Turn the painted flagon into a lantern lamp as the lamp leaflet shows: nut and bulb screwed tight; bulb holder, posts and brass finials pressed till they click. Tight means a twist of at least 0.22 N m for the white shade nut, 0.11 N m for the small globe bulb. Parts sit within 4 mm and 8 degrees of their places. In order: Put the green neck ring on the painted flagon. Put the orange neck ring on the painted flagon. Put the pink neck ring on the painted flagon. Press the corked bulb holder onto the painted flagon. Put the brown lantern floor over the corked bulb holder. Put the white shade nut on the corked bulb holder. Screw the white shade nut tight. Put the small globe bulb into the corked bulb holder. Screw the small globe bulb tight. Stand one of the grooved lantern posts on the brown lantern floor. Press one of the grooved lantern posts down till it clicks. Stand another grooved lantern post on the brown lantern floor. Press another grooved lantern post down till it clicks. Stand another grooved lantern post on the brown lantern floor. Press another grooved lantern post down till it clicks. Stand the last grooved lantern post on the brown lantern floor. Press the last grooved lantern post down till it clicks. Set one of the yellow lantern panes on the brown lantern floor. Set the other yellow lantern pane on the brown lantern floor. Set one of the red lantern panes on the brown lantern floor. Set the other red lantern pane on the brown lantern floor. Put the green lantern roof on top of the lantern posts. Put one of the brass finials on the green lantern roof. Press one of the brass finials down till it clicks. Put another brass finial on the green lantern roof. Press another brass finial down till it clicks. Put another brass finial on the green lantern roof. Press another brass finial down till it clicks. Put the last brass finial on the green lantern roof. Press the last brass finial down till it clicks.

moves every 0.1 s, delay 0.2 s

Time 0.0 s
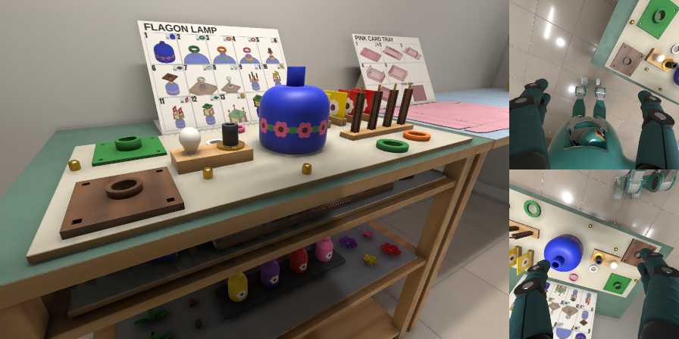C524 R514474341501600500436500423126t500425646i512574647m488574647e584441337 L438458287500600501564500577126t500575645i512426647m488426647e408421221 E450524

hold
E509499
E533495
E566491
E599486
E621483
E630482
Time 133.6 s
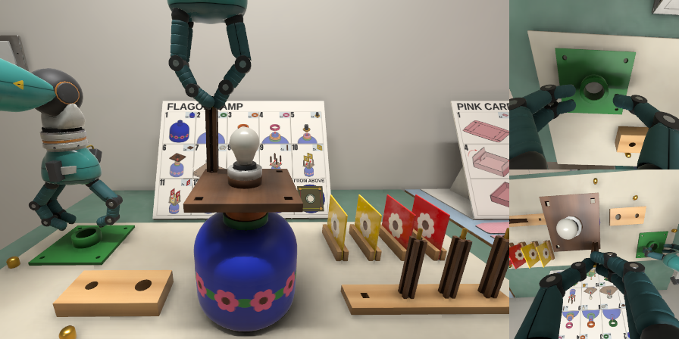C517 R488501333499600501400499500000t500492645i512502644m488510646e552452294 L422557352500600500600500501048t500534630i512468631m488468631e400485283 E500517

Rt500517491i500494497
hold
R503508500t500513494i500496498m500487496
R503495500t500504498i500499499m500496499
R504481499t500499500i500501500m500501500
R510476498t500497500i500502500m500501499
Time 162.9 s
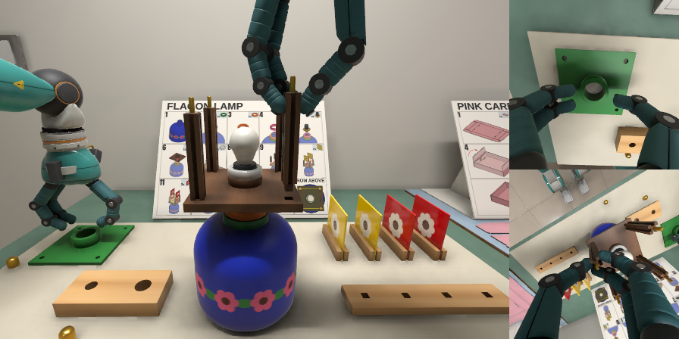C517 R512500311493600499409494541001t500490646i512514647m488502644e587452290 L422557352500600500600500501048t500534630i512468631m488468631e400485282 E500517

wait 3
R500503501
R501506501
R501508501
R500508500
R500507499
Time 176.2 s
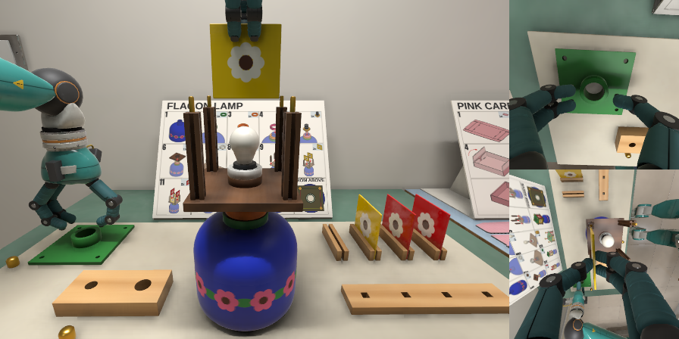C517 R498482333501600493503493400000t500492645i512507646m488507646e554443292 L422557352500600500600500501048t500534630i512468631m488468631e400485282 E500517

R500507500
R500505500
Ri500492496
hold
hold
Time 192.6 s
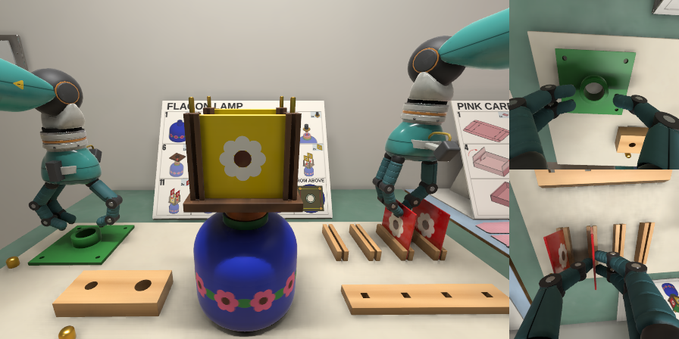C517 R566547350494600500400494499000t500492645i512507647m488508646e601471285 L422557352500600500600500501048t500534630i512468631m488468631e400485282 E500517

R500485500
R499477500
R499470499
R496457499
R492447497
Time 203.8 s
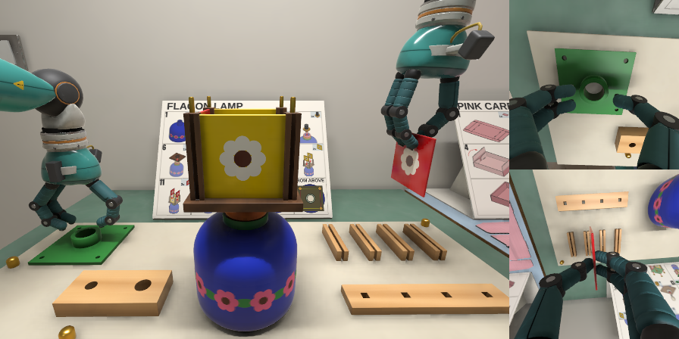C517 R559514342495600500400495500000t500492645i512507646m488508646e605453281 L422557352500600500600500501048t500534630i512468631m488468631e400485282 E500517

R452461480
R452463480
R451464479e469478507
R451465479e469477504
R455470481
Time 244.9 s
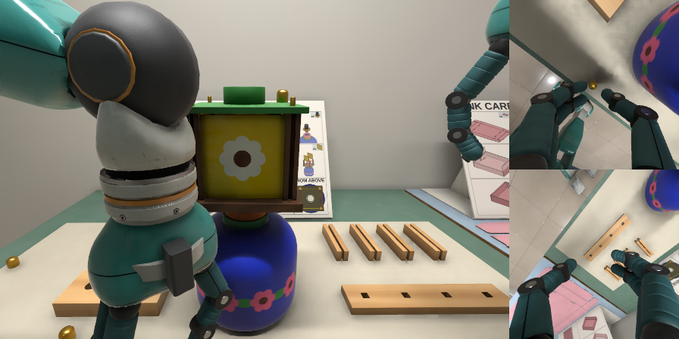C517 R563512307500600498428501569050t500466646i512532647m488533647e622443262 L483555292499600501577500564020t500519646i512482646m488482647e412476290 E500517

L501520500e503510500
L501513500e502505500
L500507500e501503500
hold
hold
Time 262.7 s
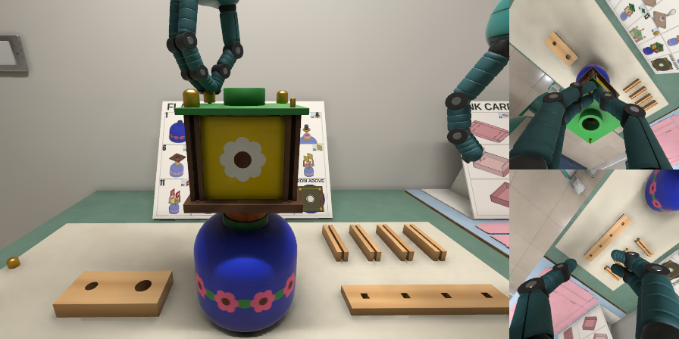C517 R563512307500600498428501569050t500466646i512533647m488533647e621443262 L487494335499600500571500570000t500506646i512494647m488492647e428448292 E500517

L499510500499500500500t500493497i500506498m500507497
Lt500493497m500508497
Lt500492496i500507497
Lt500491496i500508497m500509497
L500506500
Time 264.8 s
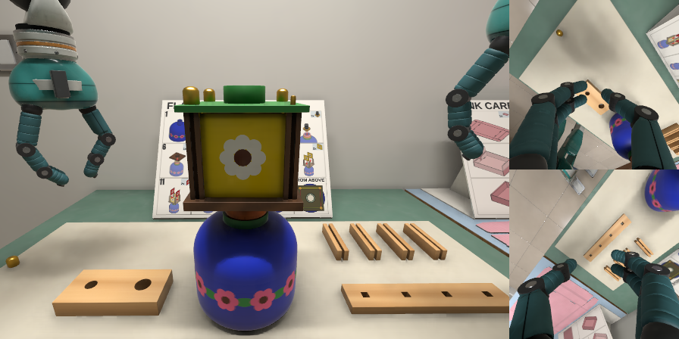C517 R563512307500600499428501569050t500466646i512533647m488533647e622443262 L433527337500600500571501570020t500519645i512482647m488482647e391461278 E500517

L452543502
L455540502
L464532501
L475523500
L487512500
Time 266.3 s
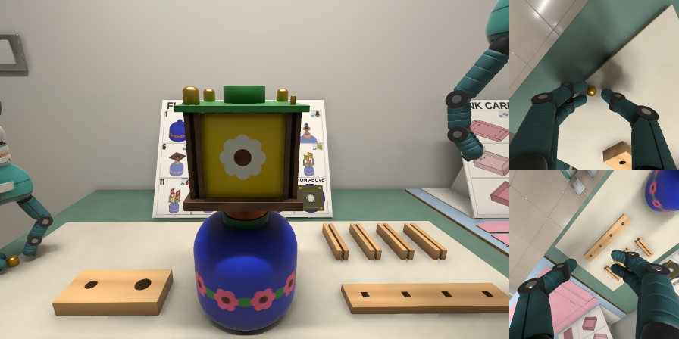C517 R563512307500600498428501569050t500466646i512533647m488533647e622443262 L403561337500600500571500571020t500519645i512482647m488482647e383477270 E500517

hold
L500500500t500496500i500504500m500504500
L499498500t500495500i500505500m500505500
Li500505500m500505500
Lt500495500i500505500m500505500
L500499500t500495500i500505500m500505500
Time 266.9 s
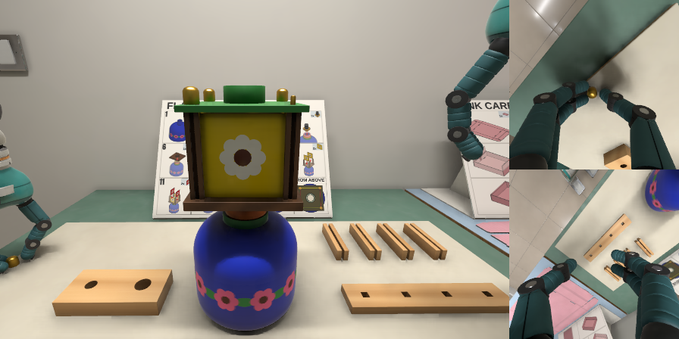C517 R563512307500600498428501569050t500466646i512533647m488533647e622443262 L402561337500600500571500571013t500515645i512485647m488485647e383478270 E500517

Lt500495500i500505500m500505500
Lt500501500i500506500m500501500
Lt500497499i500502499m500503499
Lt500494497i500504498m500505498
Lt500490496i500504497m500507497
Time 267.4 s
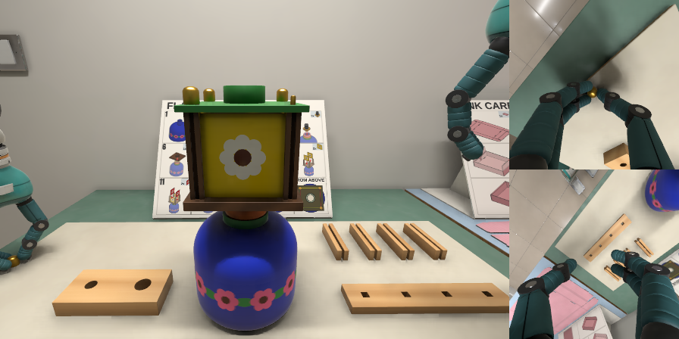C517 R563512307500600498428501569050t500466646i512533647m488533647e622443262 L402561337500600500571500571007t500513646i512490648m488489647e383477270 E500517

Lt500492497i500504498m500505498
L500498500i500505498m500506498
L501490500e500491500
L504479499
L512465497
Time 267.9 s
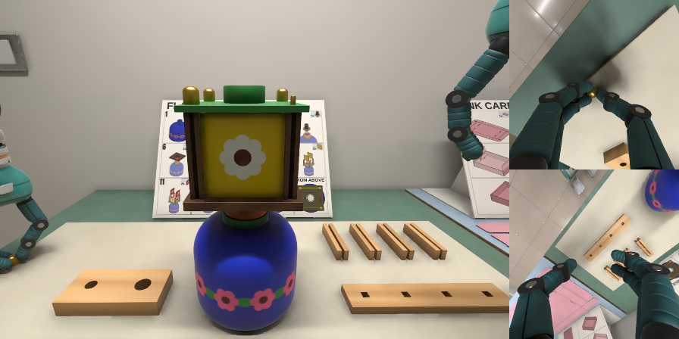C517 R563512307500600498428501569050t500466646i512533647m488533647e622443262 L402560337500600500571500571004t500511645i512490647m488490647e383477270 E500517

L521456495t500493497
L528450494t500492497i500506498m500507497
L534451491t500491496i500507497
L539453489m500508497
L542456489
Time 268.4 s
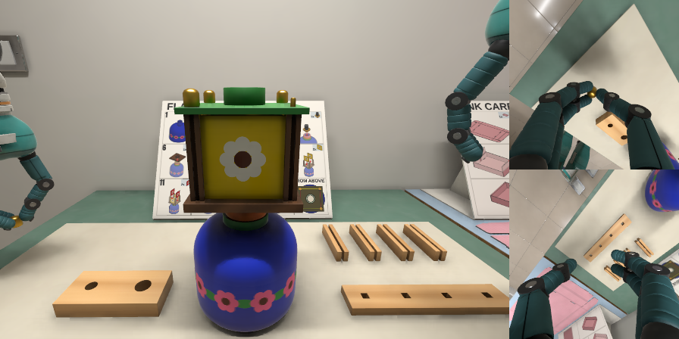C517 R563512307500600498428501569050t500466646i512533647m488533647e621443262 L412539334500600500571500571004t500511645i512490647m488490647e381467268 E500517

L544458489
L545459489
L546461488e517481513
L548463488
L549465487
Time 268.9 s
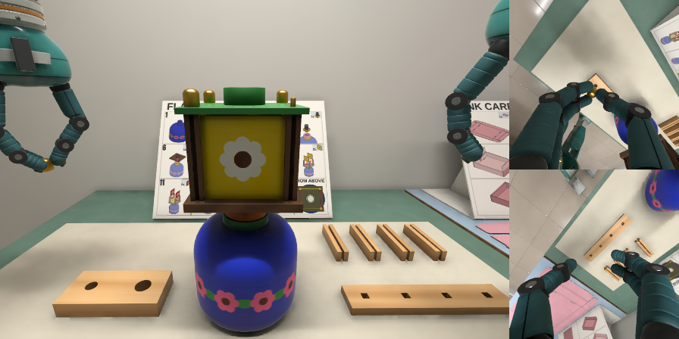C517 R563512307500600498428501569050t500466646i512533647m488533647e621443262 L436516328500600500571500571003t500511645i512491646m488490647e386458272 E500517

L550466487
L551467487
L552469487
L553471487
L553474486
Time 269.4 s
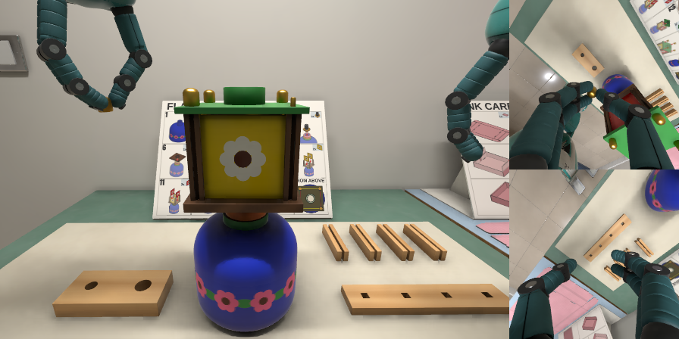C517 R563512307500600498428501569050t500466646i512533647m488533647e621443262 L463497321500600500571500571003t500511645i512491646m488490647e399449281 E500517

L554477485
L556480485e547483511
L558487485
L556496486500500500500
L545510488
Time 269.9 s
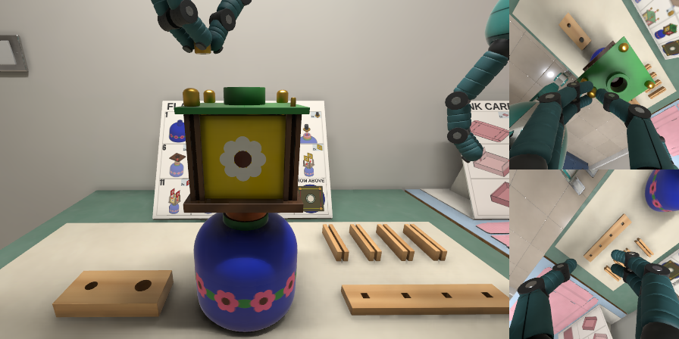C517 R563512307500600498428501569050t500466646i512533647m488533647e622443262 L493484314500600500571500571003t500511645i512491646m488490647e421441288 E500517

L532520491
L517522495
L507519498
L501511500
hold
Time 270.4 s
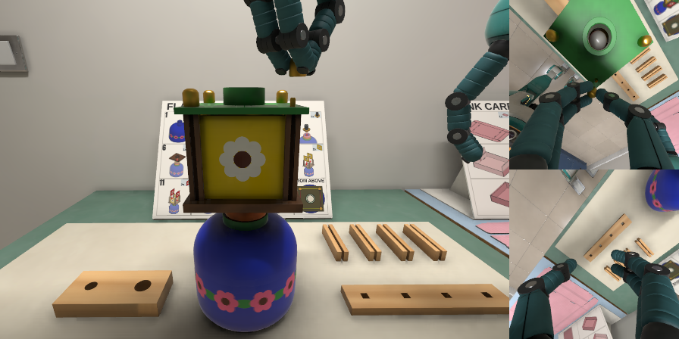C517 R563512307500600498428501569050t500466646i512533647m488533647e621443262 L511491309500600500571500571003t500511645i512491646m488490647e439442292 E500517

L500500500
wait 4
L499500504
L497500507
L497501506
L499502504
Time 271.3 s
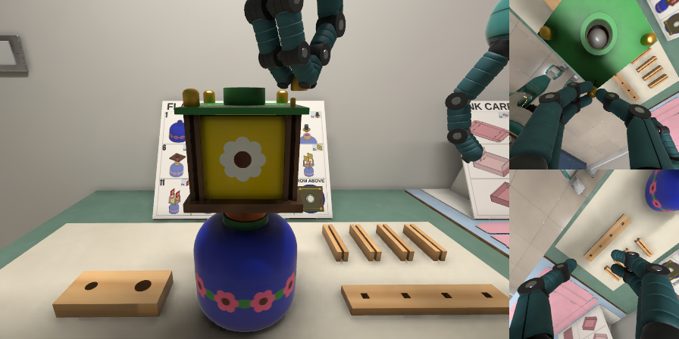C517 R563512307500600498428501569050t500466646i512533647m488533647e621443262 L511493309500600500571500571003t500511645i512491646m488490647e439443292 E500517

L500505502
L500507500
L500506500
L500504500
hold
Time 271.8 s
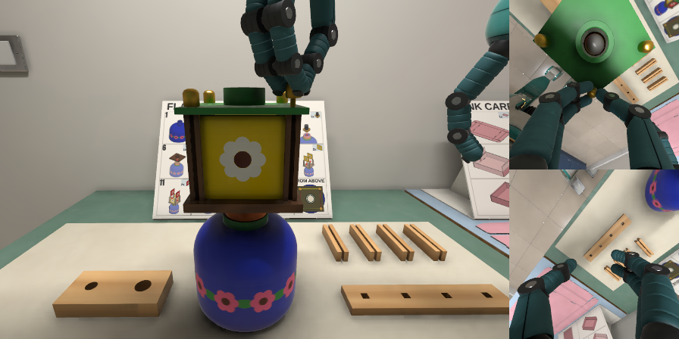C517 R563512307500600498428501569050t500466646i512533647m488533647e621443262 L510495311500600500571500571003t500511645i512491646m488490647e439444293 E500517

hold
hold
L500499500t500496499i500503499m500504499
Lt500499500i500501500m500500501
L500499500t500502500i500498500m500499500
L500499500t500503500i500497500m500497500
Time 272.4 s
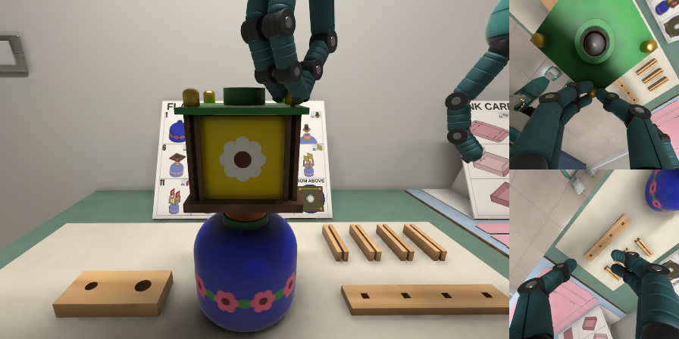C517 R563512307500600498428501569050t500466646i512533647m488533647e621443262 L510496311500600500571500571004t500511645i512490647m488490647e439445293 E500517

L500496500t500503499i500497499m500497499
L500493500i500497500
L501492500m500497500
L501493500t500501500m500498500
hold
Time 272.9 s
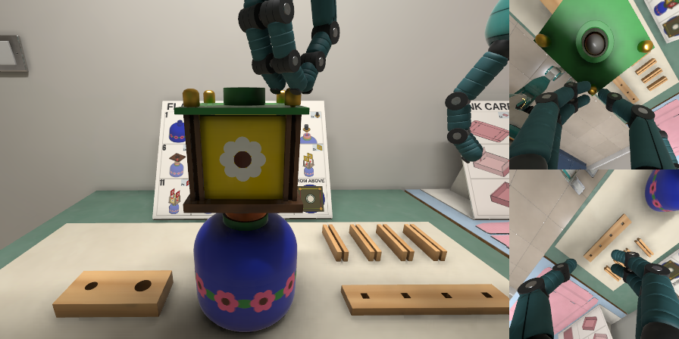C517 R563512307500600498428501569050t500466646i512533647m488533647e621443262 L510494311500600500571500571011t500515645i512487646m488486647e439444292 E500517

hold
Lm500501500
hold
Lt500497501i500504500m500505500
L501501501t500496501i500505500m500506500
Lt500496500i500505500m500506499
L500502501t500494500i500505500m500506500
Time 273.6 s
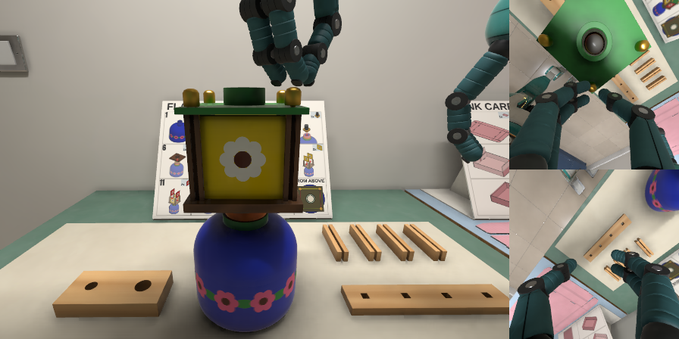C517 R563512307500600498428501569050t500466646i512533647m488533647e621443262 L511493311500600500571500571010t500514645i512487647m488487647e439443292 E500517

L500502501t500494500i500505500m500506500
L500504500i500505500
L500505500t500497499i500503499m500503499
L500506500t500491496i500507497m500507497
L500508500t500486493i500511495m500511495
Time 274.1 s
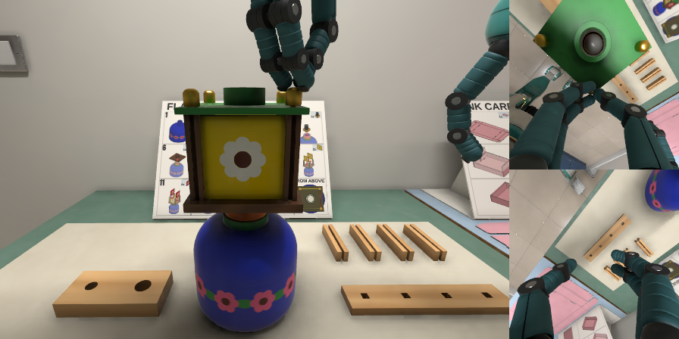C517 R563512307500600498428501569050t500466646i512533647m488533647e622443262 L511494312500600500571500571000t500507646i512495646m488495647e440444292 E500517

L500510500t500482490i500514494m500514493
L500511501500500501500t500488494i500509497m500510496
Lt500490495m500508497
Lt500493497i500505499m500506498
Lt500494497i500504499m500505498
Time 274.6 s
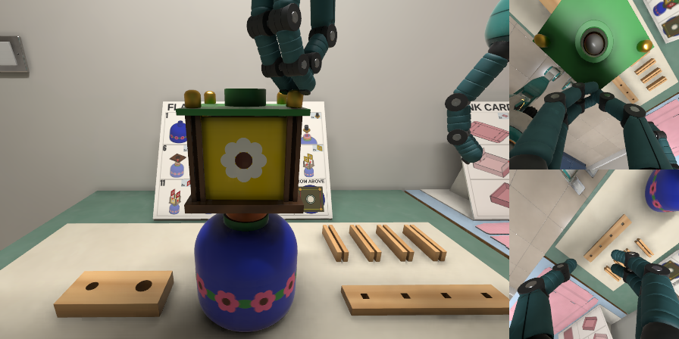C517 R563512307500600498428501569050t500466646i512533647m488533647e622443262 L511495312500600500571500571000t500504644i512498645m488498645e439444293 E500517

hold
Lt500492496i500505498m500506498
Lt500495498i500503500m500503499
hold
L500513501
L500517501
L500517500
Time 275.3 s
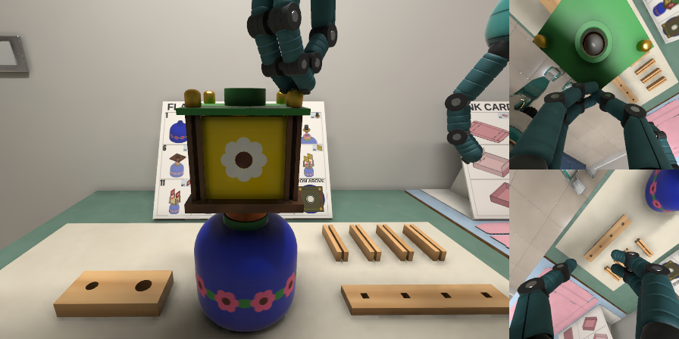C517 R563512307500600498428501569050t500466646i512533647m488533647e622443262 L511495312500600501571500571000t500505645i512498645m488497645e440444293 E500517

hold
hold
hold
L500498501t500496499i500501501m500502501
L500481501t500504500i500493502m500494502
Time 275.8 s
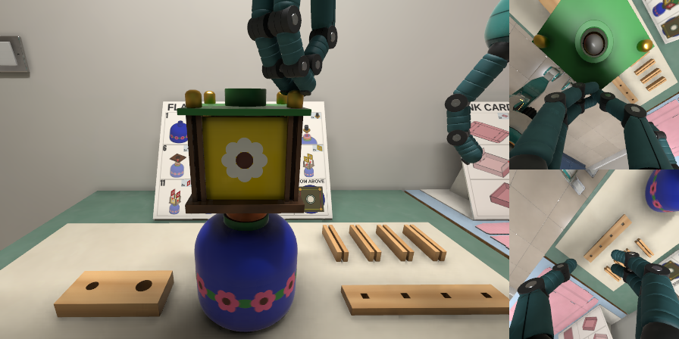C517 R563512307500600498428501569050t500466646i512533647m488533647e622443262 L511495312500600501571499571000t500505644i512498644m488498645e439445293 E500517

L495472500t500518501i500480502m500480502
L485473499t500524501i500473501m500478501
L468485498t500525500i500475500m500474500
L453494498t500516500
L444502499e447501489
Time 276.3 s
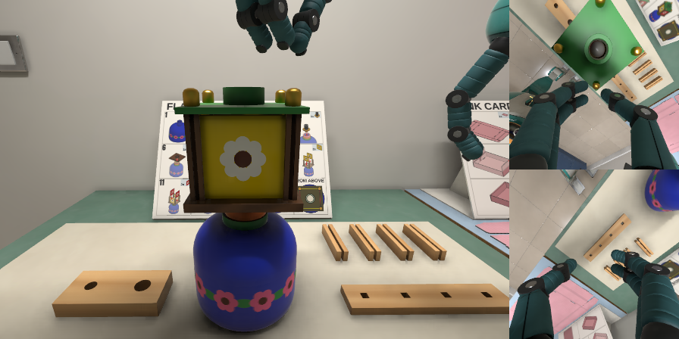C517 R563512307500600499428501569050t500466646i512533647m488533647e621443262 L506485311500600500571500571026t500523646i512479647m488481647e438440291 E500517

L441508498e445503485
L441513497
L443516497499500500500i500499500
L443518498
L444521498
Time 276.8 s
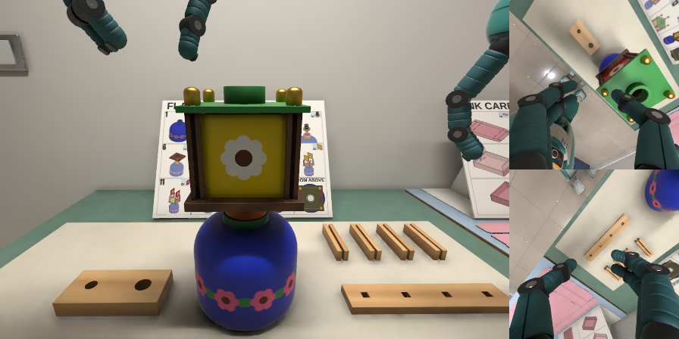C517 R563512307500600499428501569050t500466646i512533647m488533647e622443262 L476488310500600501571500571050t500534646i512468646m488467647e410441285 E500517

L444523498
L446524498
L449527497
L454529498
L467527498499500500500e483504479
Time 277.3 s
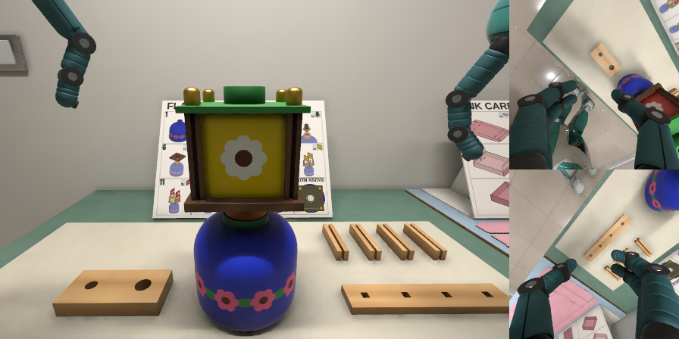C517 R563512307500600499428501569050t500466646i512533647m488533647e622443262 L446500309500600500571500571050t500534646i512467646m488467647e386448269 E500517

L481522499e491502488
L492512500e496502495
Le499504500
hold
hold
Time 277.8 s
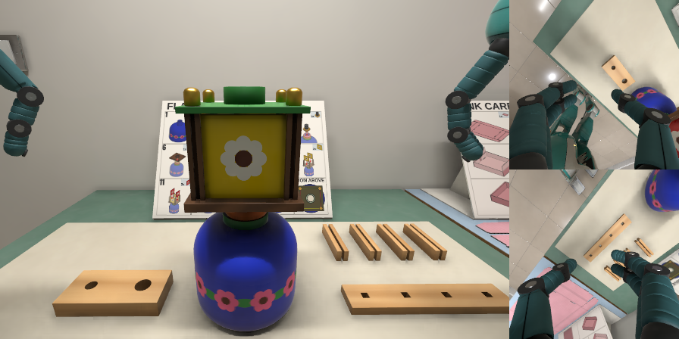C517 R563512307500600498428501569050t500466646i512533647m488533647e622443262 L433510308500600499571501571050t500534646i512467646m488467647e377451260 E500517

hold
hold
hold
hold
hold
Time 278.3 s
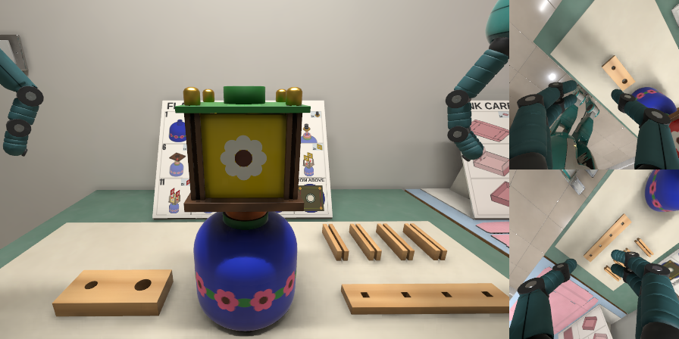C517 R563512307500600498428501569050t500466646i512533647m488533647e622443262 L433510308500600499571501571050t500534646i512467646m488467647e377452260 E500517

hold
hold
hold
hold
hold
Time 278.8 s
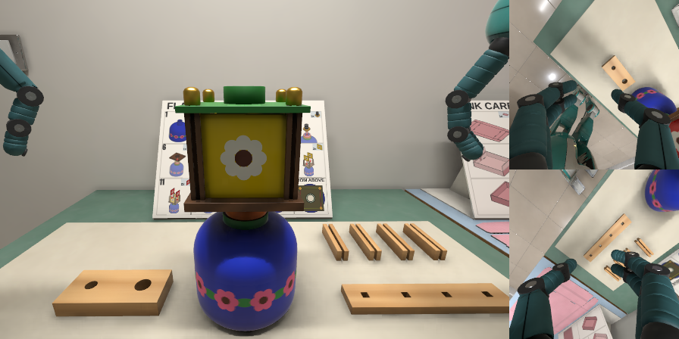C517 R563512307500600498428501569050t500466646i512533647m488533647e622443262 L433510308500600499571501571050t500534646i512467646m488467647e377452260 E500517

done
